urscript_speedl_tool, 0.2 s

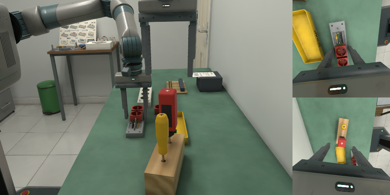R 49 164 584, 0 100 0, -96 0 27, 94. L -56 406 835, 1 100 0, -100 1 6, 63. Base. Camera 443, -2 37 93, 100 4 0

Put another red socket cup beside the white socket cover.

speedl(in_tool([0.000, 0.000, 0.000, 0.00, 0.00, 0.00]), a=5) # right
rq_move(68) # right
speedl(in_tool([0.004, 0.000, 0.001, 0.00, 0.00, 0.00]), a=5) # left
rq_move(210) # left
set_base([0.000, 0.000, 0.00])
